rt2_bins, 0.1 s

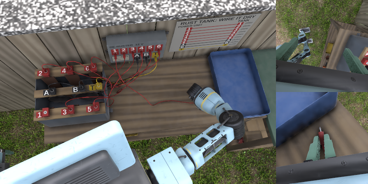R 234 -700 778, -45 -46 -77, -73 69 1, 12. L 356 317 1100, 0 -1 -100, 93 -36 0, 110. Base. Camera 123 -150 2075, 28 -15 -95, -45 -89 1

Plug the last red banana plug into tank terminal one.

0 126 129 133 128 128 128 255 128 128 128 128 128 128 0 128 128 128
